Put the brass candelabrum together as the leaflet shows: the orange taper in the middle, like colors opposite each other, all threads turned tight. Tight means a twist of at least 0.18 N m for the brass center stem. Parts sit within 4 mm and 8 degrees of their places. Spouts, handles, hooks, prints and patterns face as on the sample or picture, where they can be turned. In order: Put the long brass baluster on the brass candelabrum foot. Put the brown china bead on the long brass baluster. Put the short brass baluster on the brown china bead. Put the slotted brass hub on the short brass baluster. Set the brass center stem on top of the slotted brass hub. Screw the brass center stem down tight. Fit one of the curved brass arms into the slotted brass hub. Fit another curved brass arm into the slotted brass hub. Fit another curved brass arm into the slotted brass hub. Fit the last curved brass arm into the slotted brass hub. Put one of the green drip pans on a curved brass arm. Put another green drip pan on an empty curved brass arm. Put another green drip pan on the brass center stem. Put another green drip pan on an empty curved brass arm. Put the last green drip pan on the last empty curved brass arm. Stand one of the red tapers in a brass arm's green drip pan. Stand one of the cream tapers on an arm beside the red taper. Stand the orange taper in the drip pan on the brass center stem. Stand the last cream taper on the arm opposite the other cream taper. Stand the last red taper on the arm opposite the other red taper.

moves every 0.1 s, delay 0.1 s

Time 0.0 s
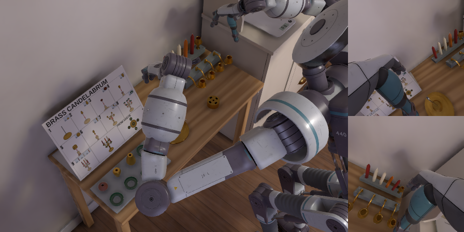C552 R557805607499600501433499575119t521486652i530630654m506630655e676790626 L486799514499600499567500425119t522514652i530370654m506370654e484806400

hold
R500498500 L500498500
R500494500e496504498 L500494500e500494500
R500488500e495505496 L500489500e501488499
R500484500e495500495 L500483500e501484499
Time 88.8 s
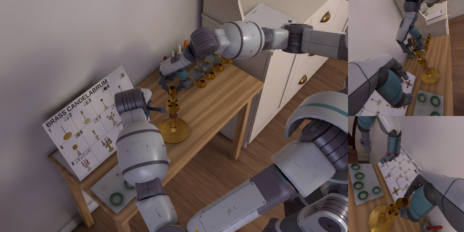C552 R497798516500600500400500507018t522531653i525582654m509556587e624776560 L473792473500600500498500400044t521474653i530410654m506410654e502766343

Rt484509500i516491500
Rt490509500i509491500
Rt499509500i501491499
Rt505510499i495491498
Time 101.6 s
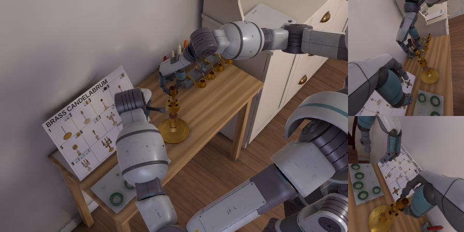C552 R497799516500600500400500507005t511540653i535575655m509556587e624776560 L473793473500600500498500400044t521474653i530410654m506410654e502766343

Rt511505498i493493497
Rt509506499i495493498
Rt504498500i496501500
Rt503496500i499504500
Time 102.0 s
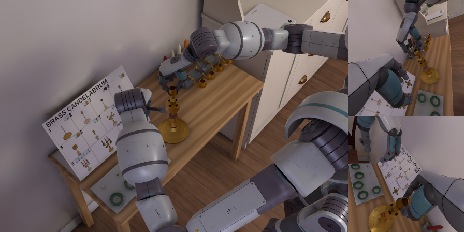C552 R497799516500600500400500507011t520535653i525577654m509556587e624776560 L473793473500600500498500400044t521474653i530410654m506410654e502766343

Rt502495500i500505500
Rt497497500i504503500
Rt489501500i510499500
Rt483506500i515494500
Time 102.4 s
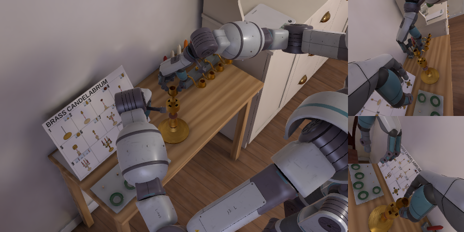C552 R497799516500600500400500507018t522530653i525582654m509556587e624776560 L473792473500600500498500400044t521474653i530410654m506410654e502766343

Rt484509500i515491500
Rt491509500i508492500
Rt500510500i500492499
Rt507510499i495491498
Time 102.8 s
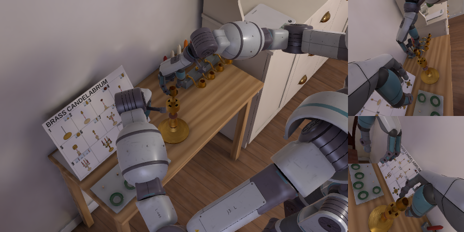C552 R497799516500600500400500507007t503538654i542574655m509556587e624776560 L473793473500600500498500400044t521474653i530410654m506410654e502766343

Rt508509499i494490497
Rt507503500i495493498
Rt507502500i495494498
Rt509501500i494495498
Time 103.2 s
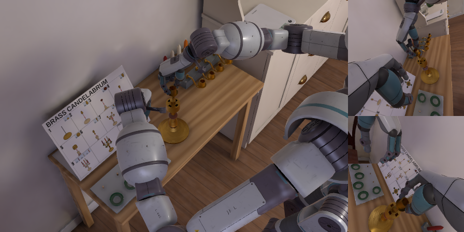C552 R497799516500600500400500507000t507544653i540572655m509556587e624776560 L473793473500600500498500400044t521474653i530410654m506410654e502766343

Rt510501499i493495497
Rt511502499i492495497
Rt511503498i491494497
Rt511504498i492494497
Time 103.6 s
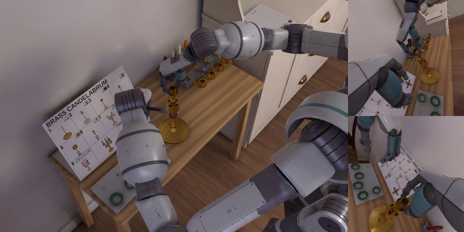C552 R497799516500600500400500507006t512539653i534575655m509556587e624776560 L473793473500600500498500400044t521474653i530410654m506410654e502766343

Rt510506498i494493498
Rt508507498
Rt503497500i498503500
Rt502495500i500505500
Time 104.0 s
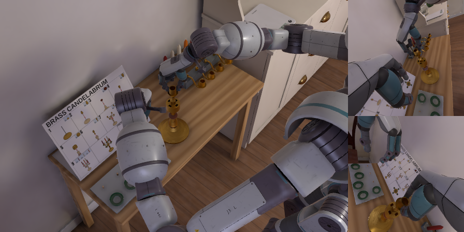C552 R497799516500600500400500507011t520535653i524577655m509556587e624776560 L473793473500600500498500400044t521474653i530410654m506410654e502766343

Rt500495500i502505500
Rt493499500i508502500
Rt486504500i514496500
Rt483509500i516492500
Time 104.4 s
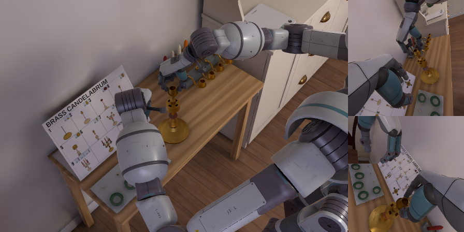C552 R497799516500600500400500507018t520530653i527582655m509556587e624776560 L473792473500600500498500400044t521474653i530410654m506410654e502766343

Rt488509500i511491500
Rt497509500i503491499
Rt504509499i496491498
Rt507509499i493490497
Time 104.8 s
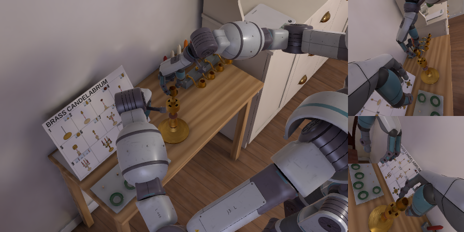C552 R497799516500600500400500507004t504540653i543573655m509556587e624776560 L473793473500600500498500400044t521474653i530410654m506410654e502766343

Rt507505500i494493498
Rt507502500
Rt508502500i495494498
Rt509502499i493495497
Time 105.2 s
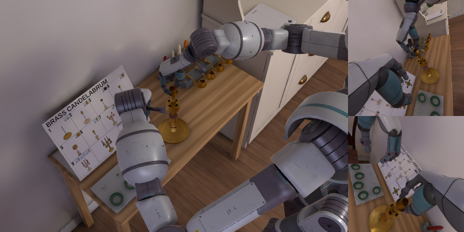C552 R497799516500600500400500507000t507543653i539572655m509556587e624776560 L473793473500600500498500400044t521474653i530410654m506410654e502766343

Rt510502499i492495497
Rt511502499i492495497
Rt511504499i492494498
Rt511505498i494493497
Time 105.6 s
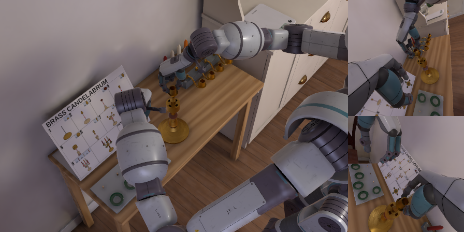C552 R497799516500600500400500507007t512539653i533576655m509556587e624776560 L473793473500600500498500400044t521474653i530410654m506410654e502766343

Rt509506498i495493498
Rt504498500i497501500
Rt503495500i499504500
Rt501495500i500505500
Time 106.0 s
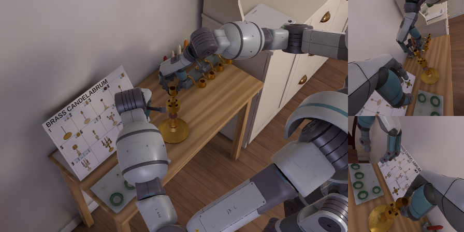C552 R497799516500600500400500507012t521535653i524578655m509556587e624776560 L473793473500600500498500400044t521474653i530410654m506410654e502766343

Rt496497500i506503500
Rt488502500i512499500
Rt483507500i516493500
Rt485510500i514491500
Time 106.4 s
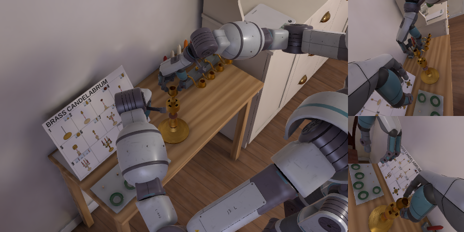C552 R497799516500600500400500507018t517530653i530581655m509556587e624776560 L473793473500600500498500400044t521474653i530410654m506410654e502766343

Rt493509499i506491499
Rt502509500i499491499
Rt507509499i494491498
Rt508506500i494492498
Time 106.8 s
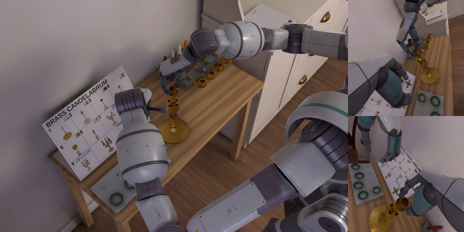C552 R497799516500600500400500507002t504541653i542572655m509556587e624776560 L473793473500600500498500400044t521474653i530410654m506410654e502766343

hold
Rt507502500i494494498
Rt508502499i493495497
Rt510501499i492495497
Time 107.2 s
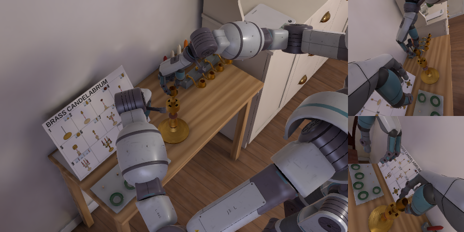C552 R497799516500600500400500507001t507543653i539572655m509556587e624776560 L473793473500600500498500400044t521474653i530410654m506410654e502766343

Rt511502499i492495497
Rt512503499i493494498
R501500500t511505498i493494497
Rt510506498i495493497
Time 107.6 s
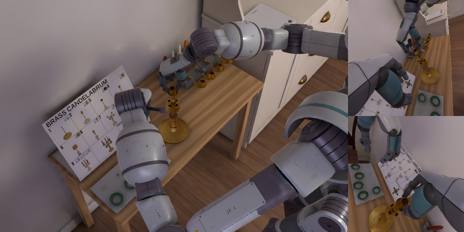C552 R497799516500600500400500507009t515537653i530576655m509556587e624776560 L473793473500600500498500400044t521474653i530410654m506410654e502766343

Rt505499500i496501500
Rt503496500i498503500
Rt502495500i500505500
Rt498496500i503503500
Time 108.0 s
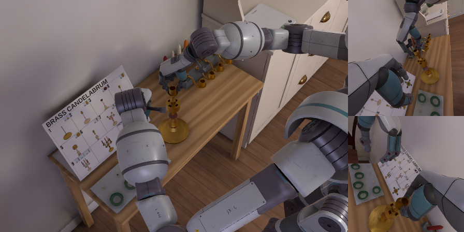C552 R498799516500600500400500507013t521534653i524579655m509556587e624776560 L473793473500600500498500400044t521474653i530410654m506410654e502766343

Rt490500500i509500500
Rt484505500i514495500
Rt484509500i516492500
Rt490510500i510491500
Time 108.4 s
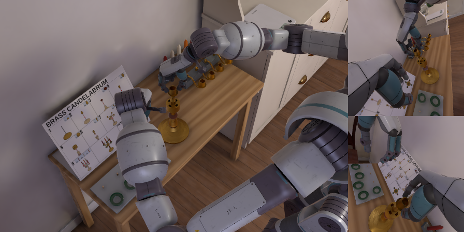C552 R497799516500600500400500507016t513532653i533580655m509556587e624776560 L473793473500600500498500400044t521474653i530410654m506410654e502766343

Rt499509500i502491499
Rt505510499i495491498
Rt508509499i494491497
Rt507504500i494493498
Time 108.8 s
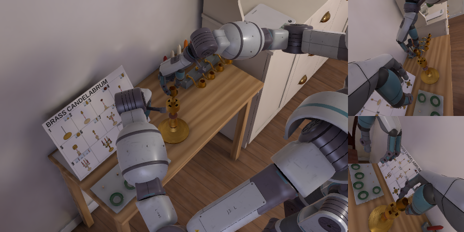C552 R497799516500600500400500507000t505543653i542572655m509556587e624776560 L473793473500600500498500400044t521474653i530410654m506410654e502766343

Rt507502500i495494498
Rt508501500i494495498
Rt509501499i493495497
Rt510502499i492495497
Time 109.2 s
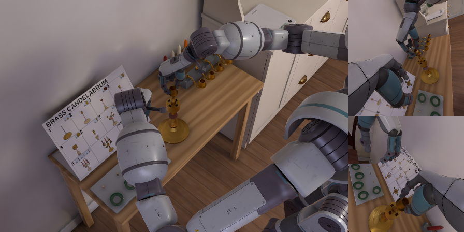C552 R497799516500600500400500507002t508542653i538573655m509556587e624776560 L473793473500600500498500400044t521474653i530410654m506410654e502766343

Rt511503498i492494497
Rt511504498i492494497
Rt511505498i494493497
Ri496493498
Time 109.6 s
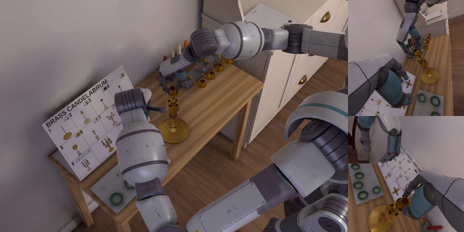C552 R497799516500600500400500507010t516537653i529577655m509556587e624776560 L473793473500600500498500400044t521474653i530410654m506410654e502766343

Rt504498500i498502500
R500499499t502495500i499505500
Rt500495500i501505500
Rt494498500i506502500
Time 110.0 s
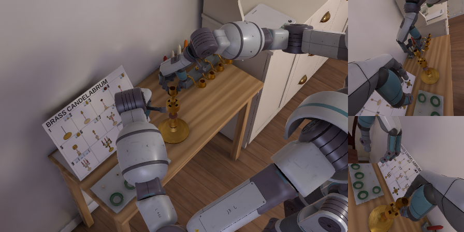C552 R498799516500600500400500507014t521533653i524579654m509556587e624776560 L473792473500600500498500400044t521474653i530410654m506410654e502766343

Rt487503500i513497500
Rt483508500i516492500
Rt487510500i513491500
Rt495509500i505492500
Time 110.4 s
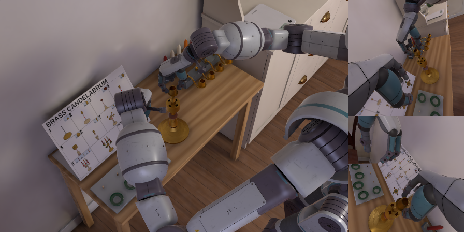C552 R497799516500600500400500507014t509533653i537579655m509556587e624776560 L473793473500600500498500400044t521474653i530410654m506410654e502766343

Rt503509500i497491499
Rt507509500i494490498
Rt507505500i494492498
Rt507503500i495494498
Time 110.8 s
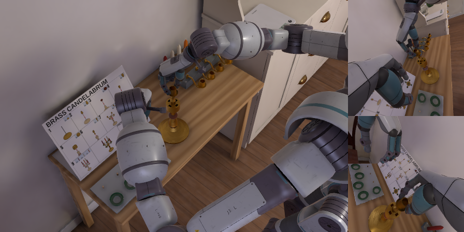C552 R497799516500600500400500507000t506543654i541571655m509556587e624776560 L473793473500600500498500400044t521474653i530410654m506410654e502766343

Rt507502499i494495497
Rt509502499i494495497
Rt510502499i493495497
Rt511502499i492495498
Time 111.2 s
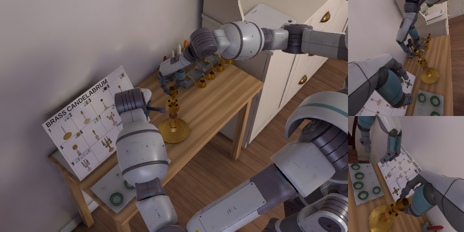C552 R497799516500600500400500507003t509541653i537574655m509556587e624776560 L473793473500600500498500400044t521474653i530410654m506410654e502766343

Rt511503498i492494497
Rt511505498i493493497
Rt509507498i495493497
Rt505499500i497501500
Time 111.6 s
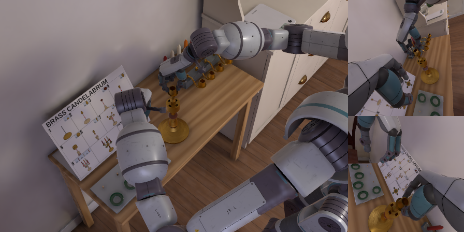C552 R497799516500600500400500507010t518536653i527577655m509556587e624776560 L473793473500600500498500400044t521474653i530410654m506410654e502766343

Rt503496500i499504500
Rt502495500i500505500
Rt497497500i504503500
R500501500t489501500i510500500
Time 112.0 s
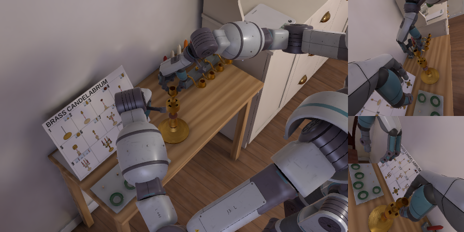C552 R497799516500600500400500507016t522532653i524580654m509556587e624776560 L473792473500600500498500400044t521474653i530410654m506410654e502766343

Rt483506500i515494500
Rt484509500i515491500
Rt491509500i508491500
Rt500509500i500491499
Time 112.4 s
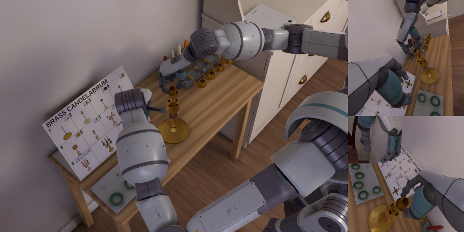C552 R497799516501600500400501507011t506535654i540577655m509556587e624776560 L473793473500600500498500400044t521474653i530410654m506410654e502766343

Rt507510499i495491498
Rt508509499i494491497
Rt507503500i495493498
Rt507502500i494494498
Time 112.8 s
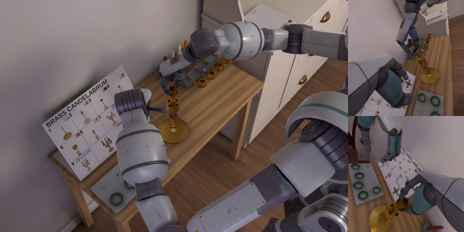C552 R497799516500600500400500507000t506544653i541571655m509556587e624776560 L473793473500600500498500400044t521474653i530410654m506410654e502766343

Rt508501500i493495498
Rt509501499i492495497
Rt511502499i492495497
Rt511503498i492494497
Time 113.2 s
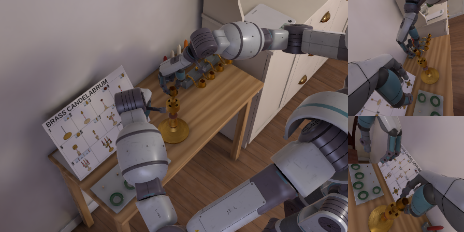C552 R497799516500600500400500507003t509541653i537574655m509556587e624776560 L473793473500600500498500400044t521474653i530410654m506410654e502766343

Rt511504498i493494497
Rt510506498i494493498
Rt508507498
Rt503497500i498502500
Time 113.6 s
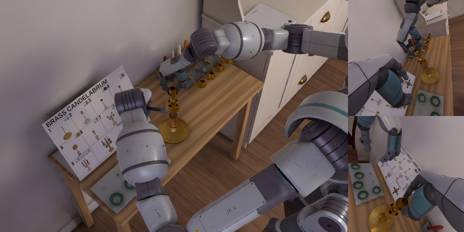C552 R497799516500600500400500507010t518536653i527577654m509556587e624776560 L473793473500600500498500400044t521474653i530410654m506410654e502766343

Rt502495500i500505500
Rt499495500i502505500
Rt492499500i508502500
Rt485504500i514496500
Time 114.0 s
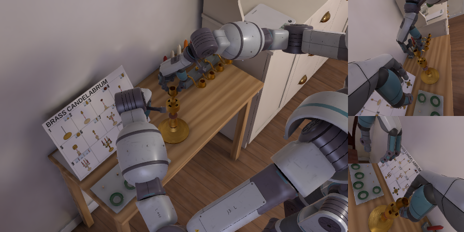C552 R497799516500600500400500507016t522532653i524580655m509556587e624776560 L473792473500600500498500400044t521474653i530410654m506410654e502766343

Rt483509500i516492500
Rt489510500i511491500
Rt497509500i503492499
Rt504509499i496491498
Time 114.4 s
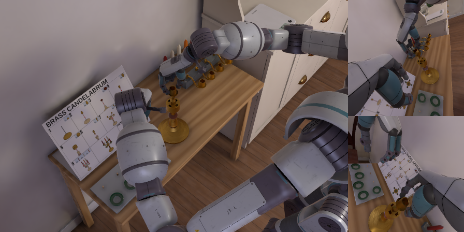C552 R497799516500600500400501507008t504537654i542575655m509556587e624776560 L473793473500600500498500400044t521474653i530410654m506410654e502766343

Rt508509499i494490497
Rt507504500i494492498
Rt507502500i495494498
Rt508501500i494494498
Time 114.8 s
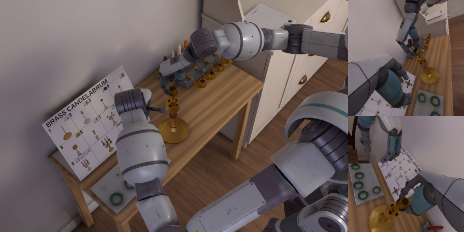C552 R497799516500600500400500507000t507544653i540571655m509556587e624776560 L473793473500600500498500400044t521474653i530410654m506410654e502766343

Rt509501499i494495497
Rt510502499i493495497
Rt511502499i492495497
Rt511504499i492494498
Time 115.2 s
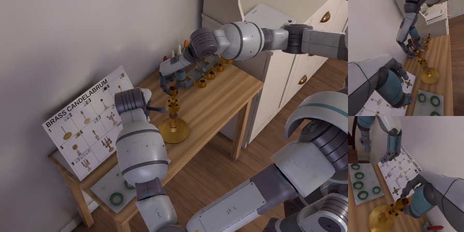C552 R497799516500600500400500507005t511540653i536575655m509556587e624776560 L473793473500600500498500400044t521474653i530410654m506410654e502766343

Rt511505499i493493498
Rt509506498i495493498
Rt505498500i497501500
Rt502495500i499504500
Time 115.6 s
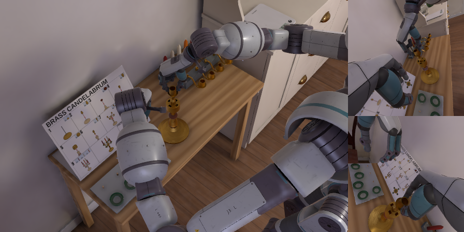C552 R498799516500600500400500507011t520535654i525577655m509556587e624776560 L473793473500600500498500400044t521474653i530410654m506410654e502766343

Rt501495500i501505500
Rt495497500i505503500
Rt488502500i512499500
Rt483507500i516493500
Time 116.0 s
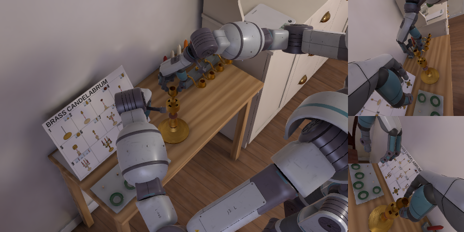C552 R498799516500600500400500507018t521530654i525582655m509556587e624776560 L473793473500600500498500400044t521474653i530410654m506410654e502766343

Rt485510499i514491499
Rt493509499i506491499
Rt502509500i499491499
Rt507509500i494491498
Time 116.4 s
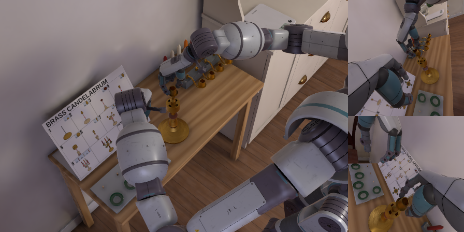C552 R497799516501600500400501507007t503538653i542575654m509556587e624776560 L473793473500600500498500400044t521474653i530410654m506410654e502766343

Rt509506500i494492498
Rt507503500
Rt507502500i494494498
Rt508502499i493495497
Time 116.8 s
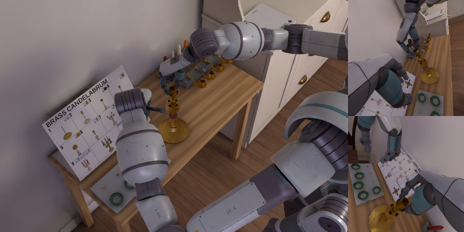C552 R497799516500600500400500507000t507543653i540572655m509556587e624776560 L473793473500600500498500400044t521474653i530410654m506410654e502766343

Rt509501499i492495497
Rt511502498i493495497
Rt512503499i493494498
Rt511505499i493494498
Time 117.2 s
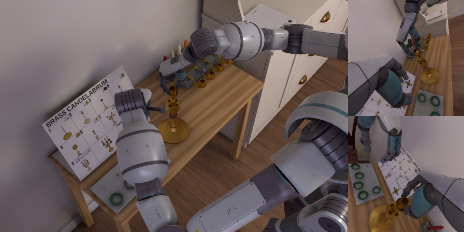C552 R497799516500600500400500507007t512538653i533576655m509556587e624776560 L473793473500600500498500400044t521474653i530410654m506410654e502766343

Rt510506499i494493498
Rt505498500i496501500
Rt503496500i498503500
Rt502495500i500505500
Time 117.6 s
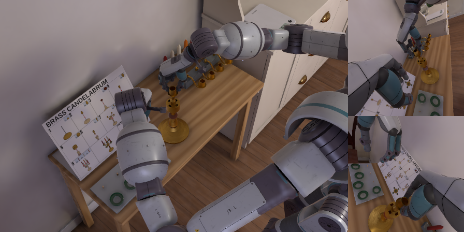C552 R498799516500600500400500507012t521535654i524578655m509556587e624776560 L473793473500600500498500400044t521474653i530410654m506410654e502766343

Rt498497499i503503499
Rt490500500i509500500
Rt484505500i515495500
Rt483509500i515492500
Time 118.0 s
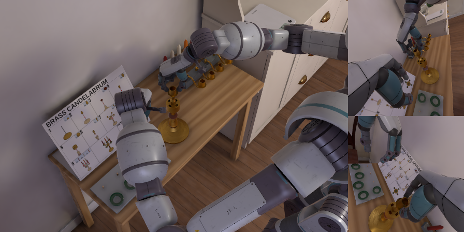C552 R497799516500600500400500507018t519531653i527581654m509556587e624776560 L473793473500600500498500400044t521474653i530410654m506410654e502766343

Rt490509499i509491499
Rt499509499i502492499
Rt506509499i496491498
Rt508509500i494490498
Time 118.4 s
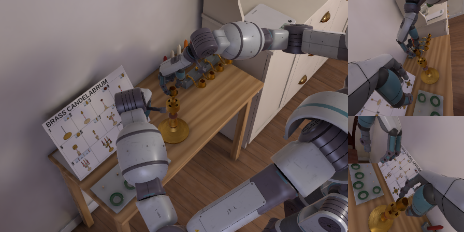C552 R497799516500600500400500507004t503540653i542573654m509556587e624776560 L473793473500600500498500400044t521474653i530410654m506410654e502766343

Rt507504500i495493498
Rt507502500i495494498
Rt508502500i494495498
Rt509501499i493495497
